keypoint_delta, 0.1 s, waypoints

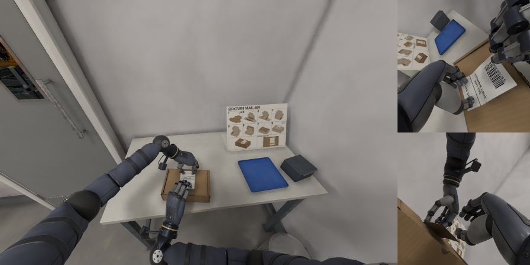R -65 550 294, 41 31 85, -9 -92 38, 25, tips 14 28 124, 21 67 126, 4 67 125, -12 67 121, -27 70 109. L -56 593 401, 1 100 1, -100 1 -3, 32, tips 18 -24 124, 21 -71 125, 4 -71 125, -12 -73 121, -27 -75 109. Base. Camera 1458, 0 63 77, 100 0 0

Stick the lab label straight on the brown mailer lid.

R500500496500504498500496502t501498500i501499500m500500500r500500500l500500500 L498512502495500499504500499t497501500i500499500m500498501l500500500 B500500500
